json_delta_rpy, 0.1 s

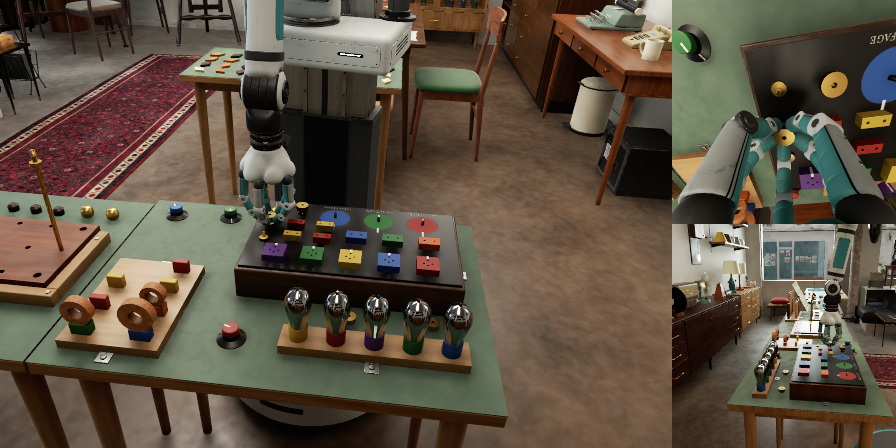R 436 51 95, 0 0 -100, 79 61 0, 19, tips 0 -17 146, 17 -6 147, 11 14 146, -10 14 146, -16 -5 146. Base. Camera 1265 424 633, -82 -23 -53, -29 96 3

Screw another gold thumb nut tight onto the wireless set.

{"arm": {"rotation": {"roll": -0.1, "pitch": -0.5, "yaw": -11.2}, "grip": 0.02}}
